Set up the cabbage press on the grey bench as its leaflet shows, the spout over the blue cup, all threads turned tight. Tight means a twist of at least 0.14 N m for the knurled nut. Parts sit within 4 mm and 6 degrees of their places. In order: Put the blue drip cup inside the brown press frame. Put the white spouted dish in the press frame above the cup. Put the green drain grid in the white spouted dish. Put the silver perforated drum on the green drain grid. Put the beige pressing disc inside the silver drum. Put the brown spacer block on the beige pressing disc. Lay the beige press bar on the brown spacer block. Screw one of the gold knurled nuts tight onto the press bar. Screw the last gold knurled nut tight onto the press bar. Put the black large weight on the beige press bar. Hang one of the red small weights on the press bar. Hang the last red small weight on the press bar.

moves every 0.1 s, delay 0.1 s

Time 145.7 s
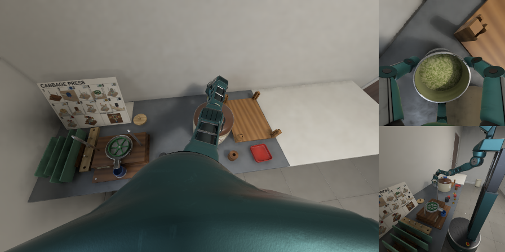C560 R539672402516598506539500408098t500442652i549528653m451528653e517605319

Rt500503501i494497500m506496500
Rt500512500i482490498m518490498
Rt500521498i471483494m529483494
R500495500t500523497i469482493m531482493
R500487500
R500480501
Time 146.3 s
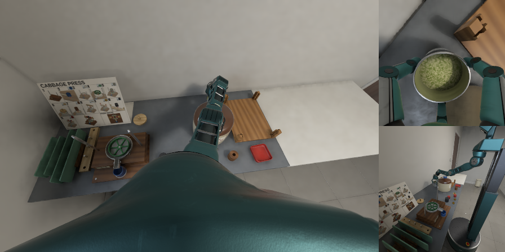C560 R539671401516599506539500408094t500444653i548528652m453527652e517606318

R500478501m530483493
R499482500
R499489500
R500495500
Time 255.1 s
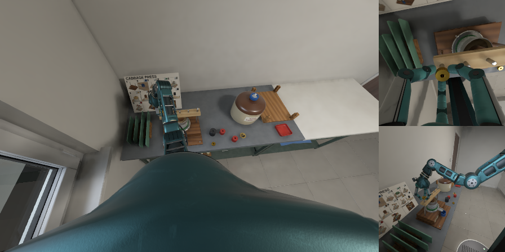C560 R450666376501600500594500466032t500476652i520512651m478513652e481623307

R500499500500443501500t500502500i499500501m502499500
R501500500499443501500i498499501
R500499501499446500500t500504501i497498501
R500499500500462500500t500504500i496498500m504498500
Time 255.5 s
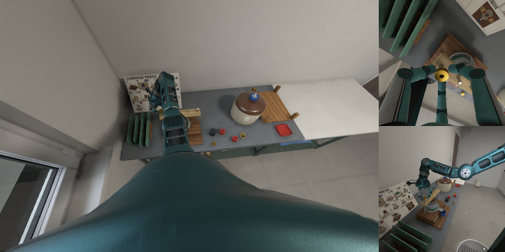C560 R451666377500600500590500543030t500477652i521512652m479512652e480608320

R499499500500480500500t500504500i496498500m504498500
R500500500t500502499i497499499m503499499
R500500500500498500500t500504498i494497497m507496497
Rt500507496i490495494m511494494
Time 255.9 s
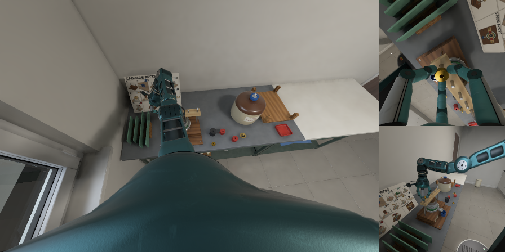C560 R450666377500600500581500559027t500479652i518510652m480512653e479603322

Rt500508497i490494495m512493494
Rt500507497m511494495
Ri491495496
R500499500500510500500t500510496i488493494m514492493
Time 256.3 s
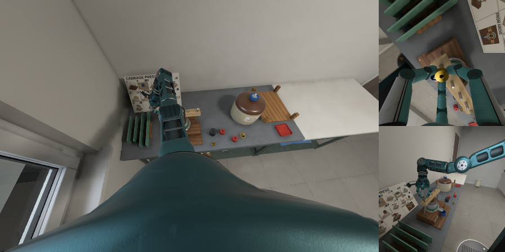C560 R450666376500600500581500559024t500480652i517510651m481511652e479603322

R501500501500531500500t500510495i487493493m515491492
R501500501500548500500i487492493
R500499500500555500500t500511495i486492493m517490491
R500499500500557500500t500513494i484491491m519489490
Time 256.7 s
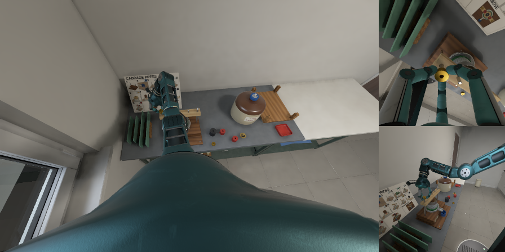C560 R451666377500600500600500506024t500480651i517510651m481511652e481616314

R500500499501558500500t500515493i482490489m521488488
R499499499501558500500i481489488m521487487
R499499499500558500500
R499499500500550500500t500509496i488493494m513492493
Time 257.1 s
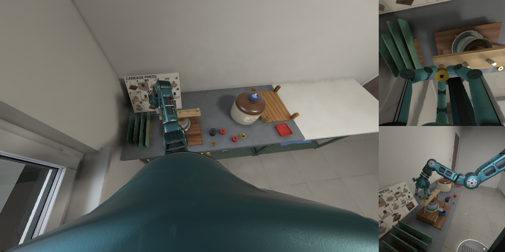C560 R451666376500600500572500431023t500481651i516510651m482511652e480626303

R498499500501531500500t500502499i498499499m502499499
R498499500501506500500t500499500i501500500m499500500
R499500499500475499500t500498500i501500500m499501500
R499500499499453499500t500498500i501500500m499501500
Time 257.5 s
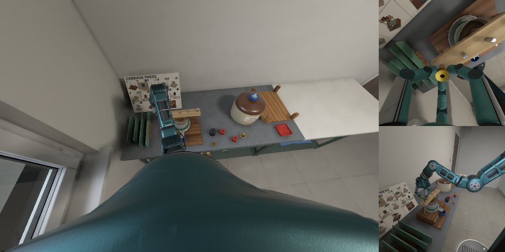C560 R451666377500600501562500422027t500479652i519511652m480512652e479627302

R500500500499443500500t500498500i501500499m498501500
R500500501499442501500t500495500i504502499m496502500
R500500501500442501500i505503500
R500500500500443501500t500503501i498499501m503498501
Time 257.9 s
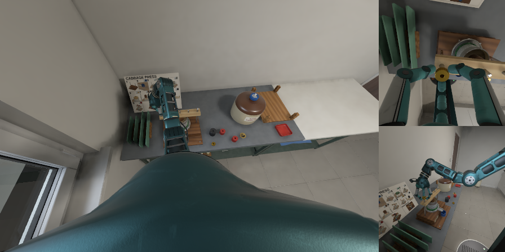C560 R450666376500600500598500481034t500475652i521512651m477513652e481622308

R500500500500444501500t500503501i498499501m503498501
R500499500499450500500t500504500m504498500
R500499500499467500500t500504500i496498500m505497500
R500499500500491500500t500501500i499499500m502499499
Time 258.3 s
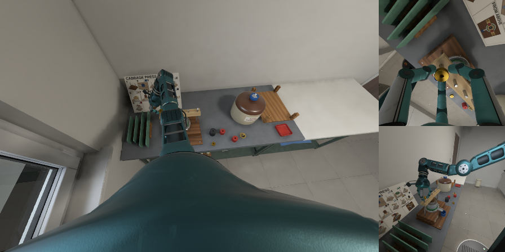C560 R451666376500600500583500555029t500479652i520512652m480512653e479604322

R500500500500521500500t500507497i491495496m511494495
R500500501500543500500t500512494i485492492m517490490
R500500500500554500500t500513494i485492492m518490491
R500500500501557500500t500514493i484491491m519489489
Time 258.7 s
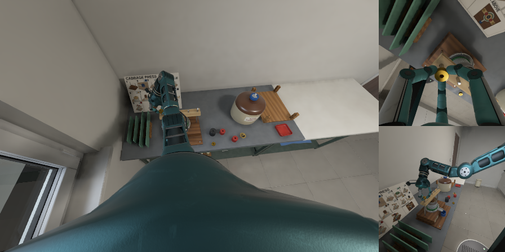C560 R451666377500600499599500510024t500480652i517510651m482511652e481615314

R499500500501558500500t500516492i483490490m521488488
R499499500501558500500i482489489m522487487
R499499500500558500500
R499499500500553500500t500511495i487492493m516491492
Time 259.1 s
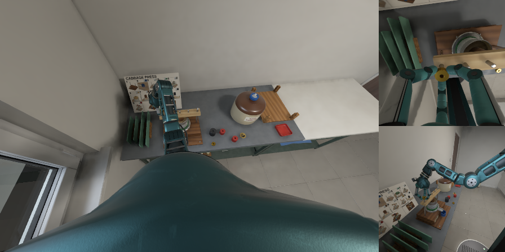C560 R451666377500600500575500434023t500481651i517510651m482510652e480626304

R499499500501536500500t500503499i496498498m505497498
R498499500501513500500t500499500i501500500m499500500
R499500500500481499500t500499500m499501500
R499500500499456499500t500498500i501500500m498501500
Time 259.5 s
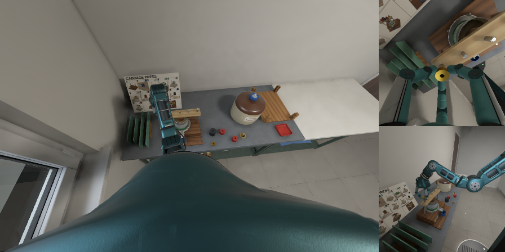C560 R451666377500600500560500420027t500479652i519511652m481511652e479628302

R500501500500444500500t500498500i501500500m498501500
R500500501500442501500t500495500i503502500m496502500
R500500501500442500500t500495500i505503500
R500499500499442500500t500503501i499499501m503498500
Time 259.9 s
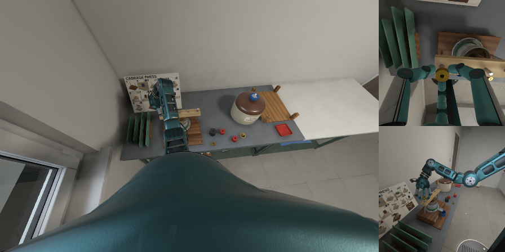C560 R450666377500600501597500477033t500475652i521512652m478513652e481623307

R500500500499443500500t500504501
R500500501499448501500t500504500
R500499500500464501500t500504500i495497500m501500500
R500499500500485501500t500507497i492495496m509495496
